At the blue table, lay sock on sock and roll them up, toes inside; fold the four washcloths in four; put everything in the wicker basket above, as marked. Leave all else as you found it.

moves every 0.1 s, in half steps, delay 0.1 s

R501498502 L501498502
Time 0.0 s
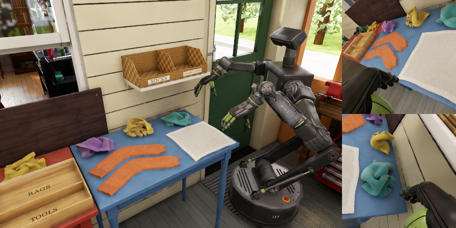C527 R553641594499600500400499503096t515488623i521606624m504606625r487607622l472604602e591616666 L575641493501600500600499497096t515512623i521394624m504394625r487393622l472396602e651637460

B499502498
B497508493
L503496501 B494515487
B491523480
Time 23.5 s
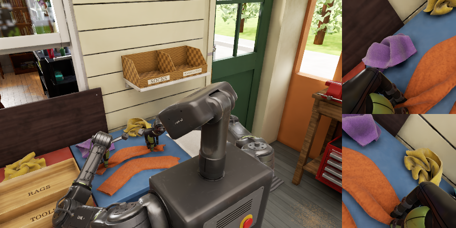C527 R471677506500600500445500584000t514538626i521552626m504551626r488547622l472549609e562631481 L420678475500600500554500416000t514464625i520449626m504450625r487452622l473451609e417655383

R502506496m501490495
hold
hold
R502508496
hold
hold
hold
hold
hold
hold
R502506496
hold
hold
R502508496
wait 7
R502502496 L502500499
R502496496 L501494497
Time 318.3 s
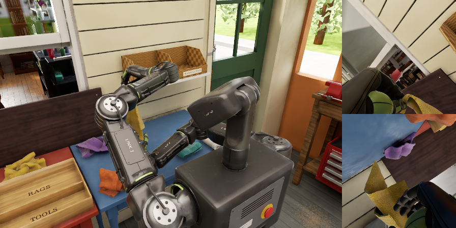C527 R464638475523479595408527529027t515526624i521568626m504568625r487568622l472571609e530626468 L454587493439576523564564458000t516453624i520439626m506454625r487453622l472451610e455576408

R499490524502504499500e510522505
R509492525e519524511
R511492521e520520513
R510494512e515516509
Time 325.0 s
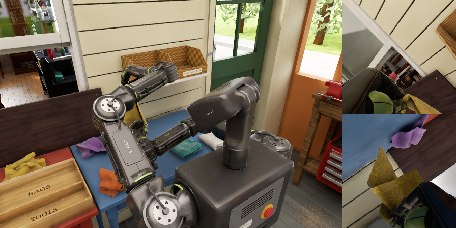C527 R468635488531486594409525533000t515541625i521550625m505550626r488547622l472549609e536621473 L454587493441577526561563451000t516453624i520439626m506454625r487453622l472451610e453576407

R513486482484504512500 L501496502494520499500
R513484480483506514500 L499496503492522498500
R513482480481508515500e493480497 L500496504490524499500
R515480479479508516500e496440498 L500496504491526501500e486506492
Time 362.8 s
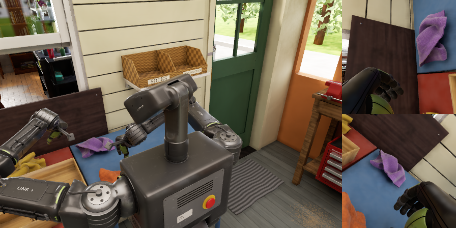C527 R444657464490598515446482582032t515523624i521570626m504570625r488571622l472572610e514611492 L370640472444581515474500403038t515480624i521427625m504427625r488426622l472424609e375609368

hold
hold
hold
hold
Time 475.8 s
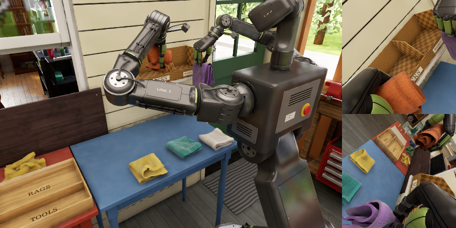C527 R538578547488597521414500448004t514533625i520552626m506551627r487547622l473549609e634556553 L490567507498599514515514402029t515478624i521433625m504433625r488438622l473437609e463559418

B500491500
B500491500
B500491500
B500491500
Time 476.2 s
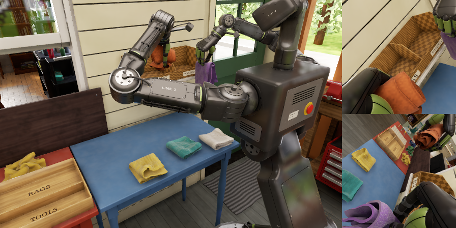C527 R541578549487597521414500448004t514533625i520552626m506551627r487547622l473549609e636556554 L493567509497599514515514402029t515478624i521433625m504433625r488438622l473437609e466559419

B500492500
B500494500
B500496500
hold
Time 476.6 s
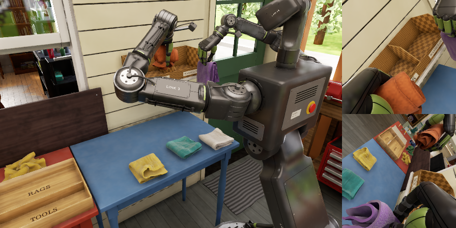C527 R544578551487597521414500448004t514533625i520552626m506551627r487547622l473549609e639556556 L496567511497599514515514402029t515478624i521433625m504433625r488438622l473437609e469559421

hold
hold
hold
hold
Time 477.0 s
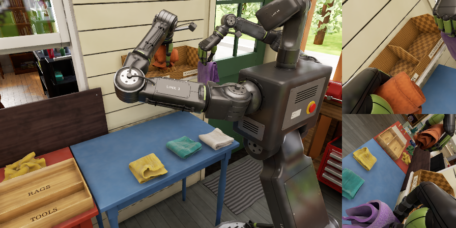C527 R544578551487597521414500448004t514533625i520552626m506551627r487547622l473549609e639556556 L496567511497599514515514402029t515478624i521433625m504433625r488438622l473437609e469559421

hold
hold
hold
hold
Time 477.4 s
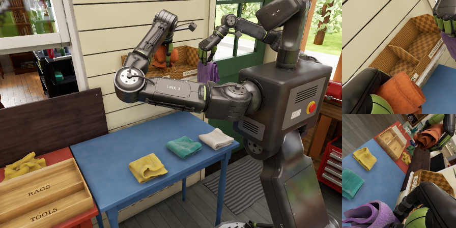C527 R544578551487597521414500448004t514533625i520552626m506551627r487547622l473549609e639556556 L496567511497599514515514402029t515478624i521433625m504433625r488438622l473437609e469559421

hold
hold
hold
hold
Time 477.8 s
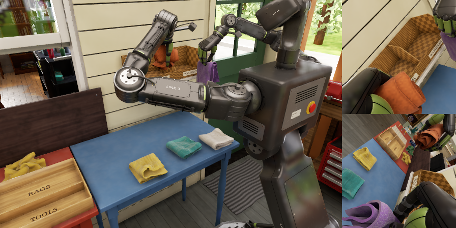C527 R544578551487597521414500448004t514533625i520552626m506551627r487547622l473549609e639556556 L496567511497599514515514402029t515478624i521433625m504433625r488438622l473437609e469559421

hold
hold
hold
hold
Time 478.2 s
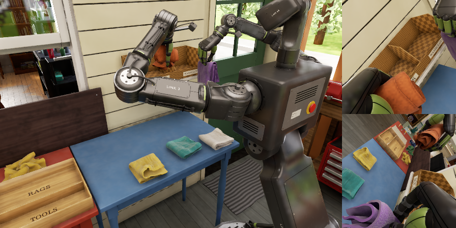C527 R544578551487597521414500448004t514533625i520552626m506551627r487547622l473549609e639556556 L496567511497599514515514402029t515478624i521433625m504433625r488438622l473437609e469559421

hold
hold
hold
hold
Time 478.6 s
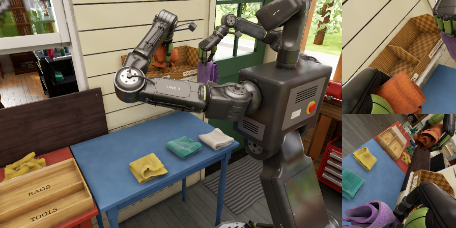C527 R544578551487597521414500448004t514533625i520552626m506551627r487547622l473549609e639556556 L496567511497599514515514402029t515478624i521433625m504433625r488438622l473437609e469559421

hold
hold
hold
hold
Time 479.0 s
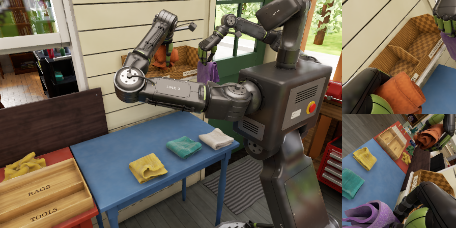C527 R544578551487597521414500448004t514533625i520552626m506551627r487547622l473549609e639556556 L496567511497599514515514402029t515478624i521433625m504433625r488438622l473437609e469559421

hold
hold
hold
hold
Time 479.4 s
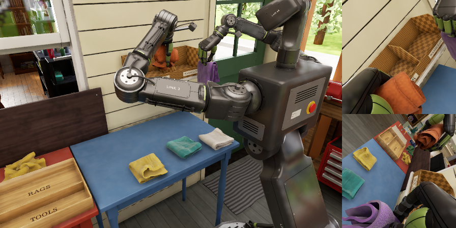C527 R544578551487597521414500448004t514533625i520552626m506551627r487547622l473549609e639556556 L496567511497599514515514402029t515478624i521433625m504433625r488438622l473437609e469559421

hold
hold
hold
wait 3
L501498502
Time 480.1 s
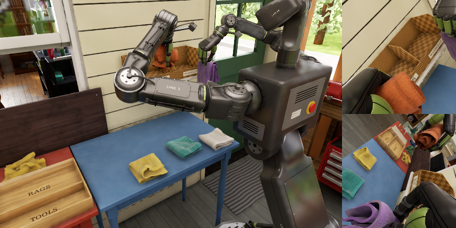C527 R544578551487597521414500448004t514533625i520552626m506551627r487547622l473549609e639556556 L496567511497599514515514402029t515478624i521433625m504433625r488438622l473437609e469559421

L500498507
L498498515500498500500
L495498522
L491498527500496500500
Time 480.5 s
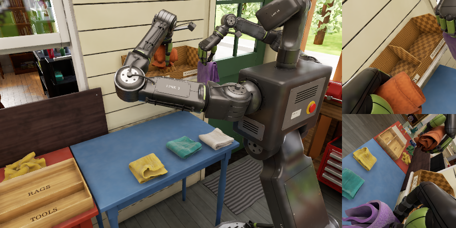C527 R544578551487597521414500448004t514533625i520552626m506551627r487547622l473549609e639556556 L495567513497599514515514402029t515478624i521433625m504433625r488438622l473437609e469559423

L490500533
L487500539500496500500
L484502546500496500500
L483502548501494502500
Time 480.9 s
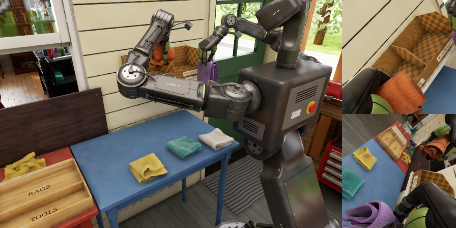C527 R544578551488597521414500448004t514533625i520552626m506551627r487547622l473549609e639556556 L492567521498599513518513403029t515478624i521433625m504433625r488438622l473437609e470559429

L482504550501494502500
L481504548500494500500
L481506548502494499500
L481506548e510496534
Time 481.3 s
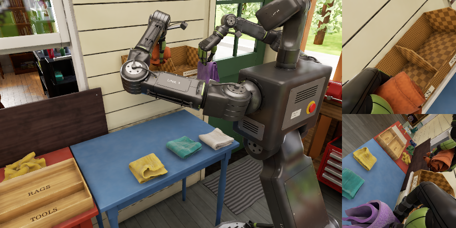C527 R544578551487597521414500448004t514533625i520552626m506551627r487547622l473549609e639556556 L487568533497599513522513403029t515478624i521433625m504433625r488438622l473437609e471559437

L481506548501496502500
L479508549500494500500
L478512552500496500500
L478516552500496500500
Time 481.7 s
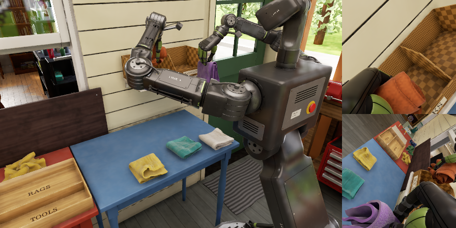C527 R544578551487597521414500448004t514533625i520552626m506551627r487547622l473549609e640556556 L482571544497599513526513404029t515478624i521433625m504433625r488438622l473437609e473558445

L477518550498496501500
L478520547500496500500
L480522543501496502500
L481524538501496502500
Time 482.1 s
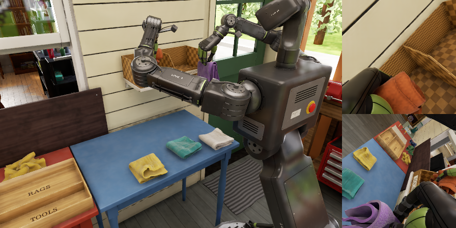C527 R544578551487597521414500448004t514533625i520552626m506551627r487547622l473549609e640556556 L476576557497599512528512405029t515478624i521433625m504433625r488438622l473437609e478560457

L484528534500496500500
L486534530497496499500
L487540527497496499500
L491546523497498499500
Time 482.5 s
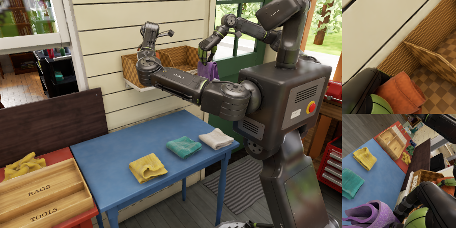C527 R544578551487597521414500448004t514533625i520552626m506551627r487547622l473549609e640556556 L473583563497599510531511405029t515478624i521433625m504433625r488438622l473437609e481561462

L492546514497498499500e509514518
L497542507497498499500
L498536501
L502530499498500501500
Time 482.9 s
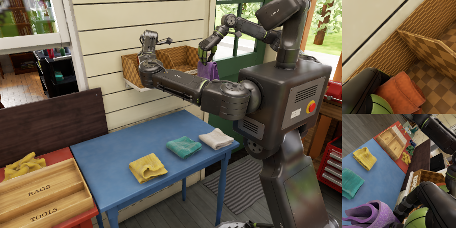C527 R544578551487597521414500448004t514533625i520552626m506551627r487547622l473549609e640556556 L471593566498600508532508406029t515478624i521433625m504433625r488438622l473437609e482565465

L501522497
L503514498
L502510499499500498500
hold
